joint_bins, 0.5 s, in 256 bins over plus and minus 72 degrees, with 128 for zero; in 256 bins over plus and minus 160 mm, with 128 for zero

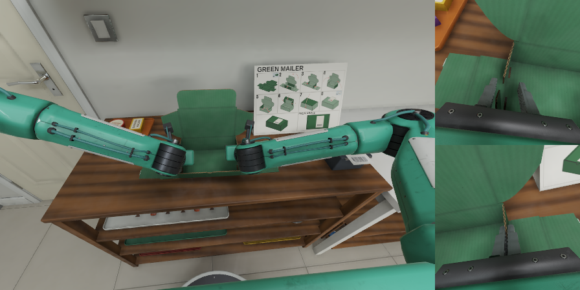R joints 86 38 -105 125 26 -82 99, 585 -121 51, 77 -1 -64, -1 -100 0, 3. L joints 105 28 -121 126 44 -74 109, 557 99 50, 66 3 -75, -1 -100 -5, 39. Torso joints 534. Base. Head -5 45. Camera 135 -7 527, 71 -6 -71, -8 -100 0

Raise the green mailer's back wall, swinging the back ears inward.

128 128 128 128 128 128 128 13 125 129 126 127 123 129 128 33 128 128 128 128 128 128
